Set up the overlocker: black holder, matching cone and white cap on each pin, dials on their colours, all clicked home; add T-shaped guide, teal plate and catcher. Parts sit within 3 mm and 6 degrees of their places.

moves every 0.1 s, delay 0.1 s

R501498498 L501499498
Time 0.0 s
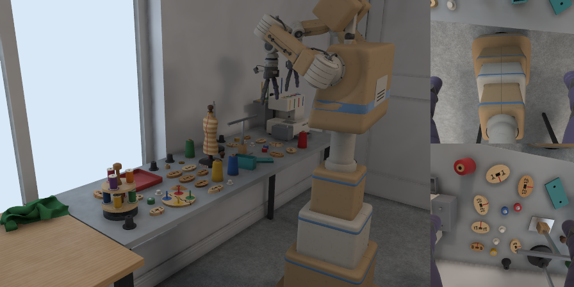C517 R601589793500600500445500417126t500426646i500574647e650508773 L558588700500600500555500584126t500575646i500426647e549511647

R501501498 L501501498
R500507498e496503496 L500507498e501509501
R500515498e495507493 L500516498e501517501
R501521498e495513494 L500522497e500522502
R501523498e496516496 L501524498e499524502
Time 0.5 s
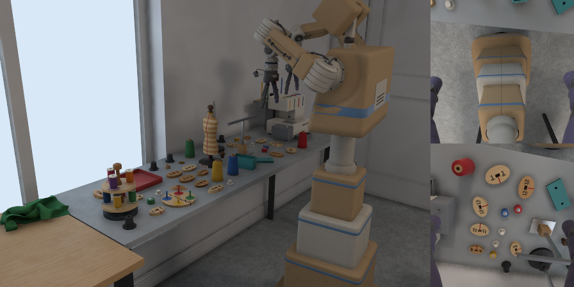C517 R600595793500600500445500417126t500426646i500574647e650509771 L558594700500600500555500584126t500575646i500426647e548515647

R501522498e496517497 L501523498e500523502
R500519499e496517498 L501520498e500521502
R500517498e496517498 L500517498e500520501
R501518498e496518498 L500518498e501520501
R501518498e496518497 L501519498e501521501
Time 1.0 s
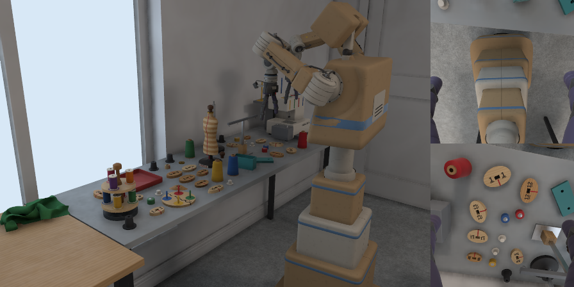C517 R600607793500600500445500417126t500426646i500574647e649518770 L558606700500600500555500584126t500575646i500426647e548526647

R501515498e496516496 L501515498e501519501
R500508499e496511496 L500508498e502513501
Re496504497
hold
R501498498 L501499498
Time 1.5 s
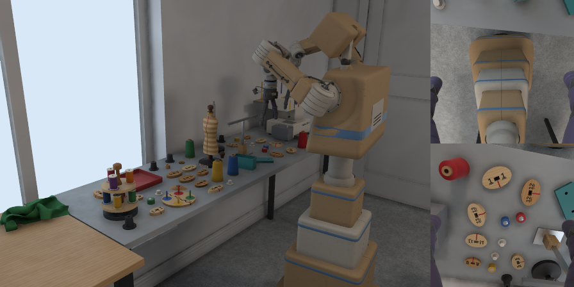C517 R600613793500600500445500417126t500426646i500574647e649524768 L558612700500600500555500584126t500575646i500426647e548534647

hold
hold
R510490509502499502500t500510500i500490500e512503504 L493496497501500501500t500489500i500511500
R520480521505498505500t500512500i500488500e527504507 L486492497503501502500t500488500i500512500e498490491
R526476525505497506500t500511500i500489500e534502505 L482489497504501503500t500489500i500511500e498484488
R529477524505496506500t500508499i500490499e534499501 L480489495503501503500t500492499i500510499e498485488
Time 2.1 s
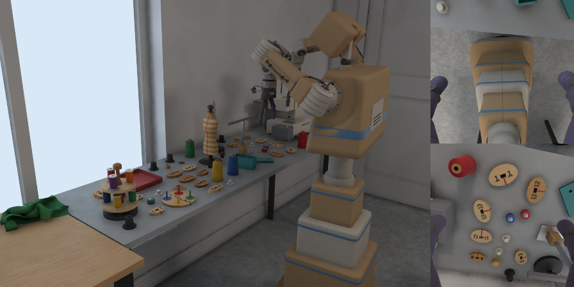C517 R605609798496600503446501416115t500434647i500565647e655524769 L555610700499600502555499583114t500566647i500435647e547532645

R531479523506496507500t500506500i500489500 L478488495503501503500t500494500i500511500e498487487
R533481522506495507500t500505500i500489500 L477487494504502503500t500494500i500511500e498487486
R535485519505494507500t500506500i500488500 L476485493504502504500t500494500i500512500
R535489516504493508500t500507500i500489500 L475484493504501504500t500493500i500512500
R533494513505492508500t500508500i500489500 L474484492505501504500t500493500i500512500
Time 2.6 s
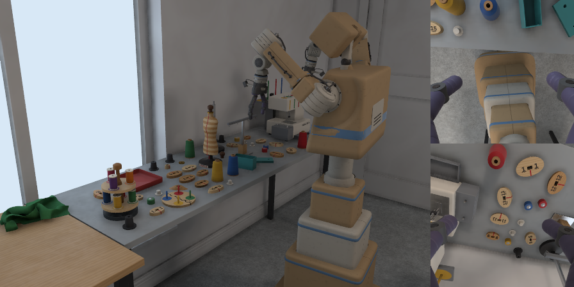C517 R622599811481598511454501411089t500444646i500550647e678526769 L543604698493599509558497582089t500555646i500450647e545524636

R529500509505491508500t500508500i500488500e536519497 L473484491505502505500t500492500i500512500
R523505504504488509500t500508500i500489500e533520495 L473482489504502505500t500492500i500510500
R517509501504486509500t500508500i500495500e529524497 L473482488504502505500t500492500i500505500
R509514497505484509500t500508500i500496500e525530499 L473482486504502505500t500492500i500504500
R500517494506482510500t500510500e520530500 L473481485504502505500t500489500
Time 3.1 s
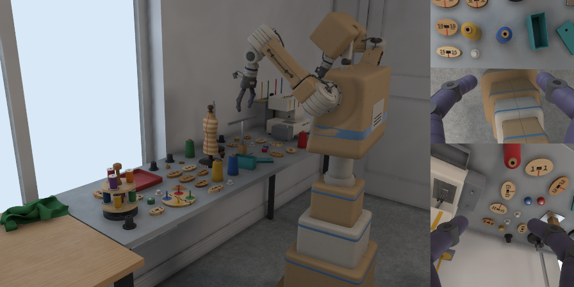C517 R635600816462592512473501404061t500457646i500534647e699538767 L528595693485597517561495579061t500543646i500466647e541519626

R490516491506480510500t500505499i500490498 L474481485505501506500t500489499i500519496
R482515489507478510500t500519496i500469490 L475481484505501506500t500497500i500501500
R473514486509476510500t500506499i500492498 L475481483504502505500t500499500
R465510483511474511500t500500501i500509502 L476482482504502505500
R459505481513472511500i500518505 L477482481504502506500
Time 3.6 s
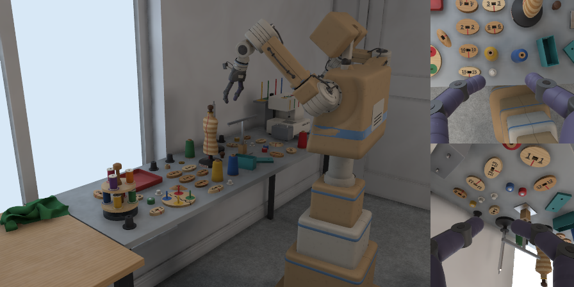C517 R629609812443582504508511401028t500472644i500517643e706551767 L514585686477594526564495577042t500533646i500474646e537516612

R455499479516471510500 L479482480504502505500
R452494477518470510500 L480482479504501505500
R450489475520469510500e466552523 L480483479504501505500
R453483474522470509500e456549523 L482485479504502505500
R454478473525469508500e454525518 L483486479503502505500
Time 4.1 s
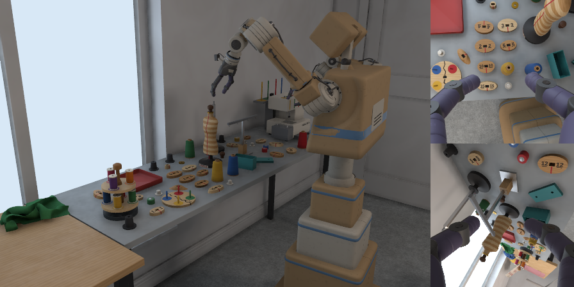C517 R601609800429570489556546432047t500468646i500532647e695568776 L500575675468588534567495574048t500533646i500468647e535514598

R458475473527470507500e460503513 L485486479503502505500
R463472475528471506500e464490510 L486487479504502505500
R468470477529473505500e467482508 L487488479504501505500
R471468479531474505500e471476506 L488488480503501505500
R477467482531475504500e476470502 L489489481503502504500
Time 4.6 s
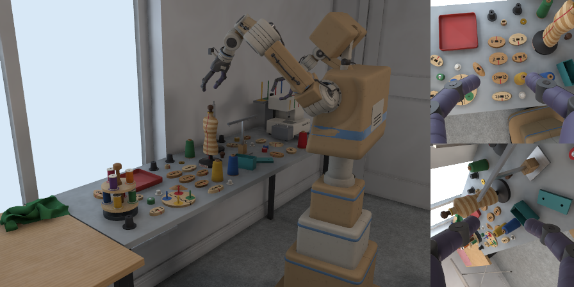C517 R579596786429569483570572501047t500468646i500532647e674570783 L491568665461582542570497571048t500533646i500468647e535516583

R482468486531477503500e479467499 L491491482503502504500
R486468489531480502500e484467497 L492492482503501504500
R490467491531481501500e486464494 L492492483503501504500e495512483
R494468495530484500500e490464492 L493493484503501504500e492515485
R497470498528486499500e494466490 L494495485502501503500
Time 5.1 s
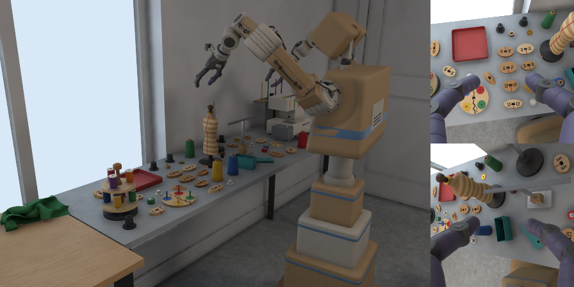C517 R569579780431573496551553568047t500468646i500532647e664552782 L486563656457576548572498569048t500533646i500468647e534520572

R500470500526488498500e497468489 L496495487502502503500
R503471502525490498500e499470488 L497495489502502503500
R505473503523492498500e502472487 L497495490502501503500
R505477503519494498500e503477488 L497496491502500502500
R503485502511496499500e501486492 L499498494501500501500
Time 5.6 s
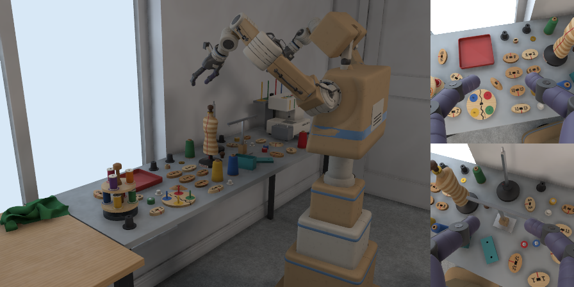C517 R569564781433572517534510593047t500468646i500532647e664534776 L482561649454572552574500567048t500533646i500468647e534525564

hold
R501499500501500500500
R502499500
hold
hold
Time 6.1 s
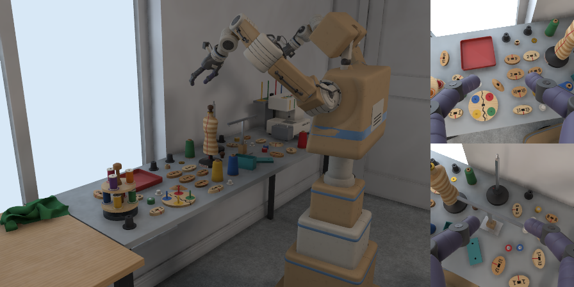C517 R569560782433571522531499595047t500468646i500532647e665531774 L482561648453571553574500567048t500533646i500468647e534526563

L502498499
R502498498 L502497499
L502497499
R502498499
hold
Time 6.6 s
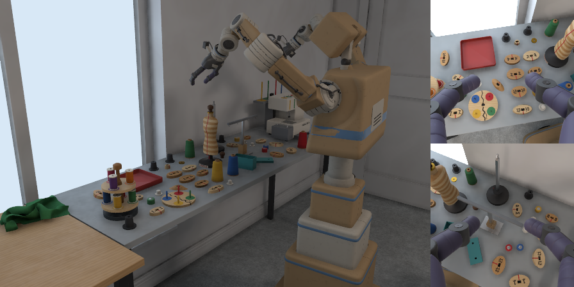C517 R570560782433571522531500595047t500468646i500532647e665531774 L482560648453571553574500567048t500533646i500468647e534526563

hold
B500502501
B500512506
L501499498 B499527513
B498540519
